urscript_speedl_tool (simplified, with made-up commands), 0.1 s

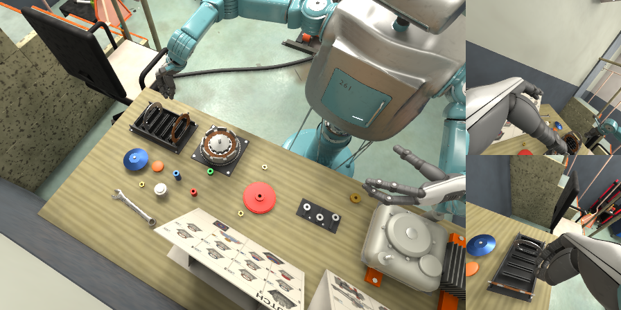R -234 774 625, 3 92 -38, -73 28 62, 6, tips 15 37 123, 23 58 125, 6 58 125. L 313 513 227, -70 26 67, 70 7 71, 96, tips 15 12 123, 21 -106 124, 4 -106 125. Base. Camera 977, -1 90 44, 100 1 0

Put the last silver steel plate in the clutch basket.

right: speedl(in_tool([0.044, 0.182, 0.022, -0.39, 0.01, -0.60]), a=5)
right: rq_move(225)
right: set_thumb([0.000, 0.000, 0.000])
right: set_index([0.000, 0.000, 0.000])
right: set_middle([0.000, 0.000, 0.000])
left: speedl(in_tool([0.000, 0.000, 0.000, 0.00, 0.00, 0.00]), a=5)
left: rq_move(0)
left: set_thumb([0.000, 0.000, 0.000])
left: set_index([0.000, 0.000, 0.000])
left: set_middle([0.000, 0.000, 0.000])
set_base([0.000, 0.000, 0.00])
